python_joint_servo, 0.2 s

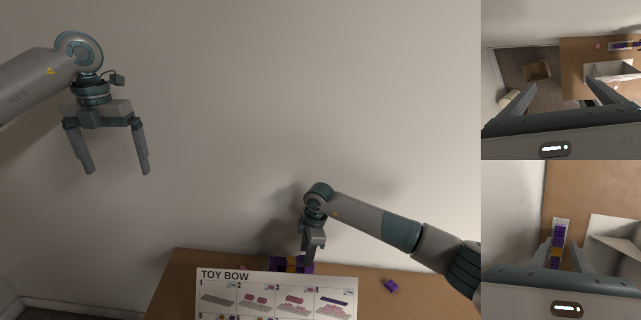R joints 63 35 -73 91 -112 90 -35, 639 -215 902, 0 0 -100, -100 6 0, 48. L joints 98 47 -70 96 -81 115 -128, 599 314 1278, 0 0 -100, 0 -100 0, 128. Torso joints 818. Base. Camera 148 3 1568, 86 1 -50, 2 -100 0
right.servo_j([1.092, 0.616, -1.273, 1.580, -1.961, 1.578, -0.611])
right.gripper.move(0.048)
left.servo_j([1.718, 0.816, -1.219, 1.669, -1.413, 2.013, -2.234])
left.gripper.move(0.128)
torso.move(0.818)
base.move(0.000, 0.000, 0.000)

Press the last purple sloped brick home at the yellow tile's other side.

right.servo_j([1.091, 0.753, -1.250, 1.715, -1.910, 1.594, -0.662])
left.servo_j([1.718, 0.816, -1.219, 1.670, -1.413, 2.013, -2.233])
